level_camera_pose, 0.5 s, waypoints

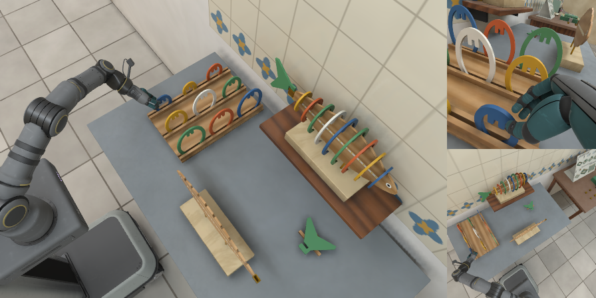R -267 1049 711, 44 84 32, 59 0 -81, 12, tips 13 28 104, 18 53 105, 4 54 105. Base. Camera 1145, -1 90 43, 100 1 0
R433762428544584532559500419012t500500500i500500500m500500500 B500500500

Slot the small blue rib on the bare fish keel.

R434764428544584532559500419012t500501501i500499500m500497500
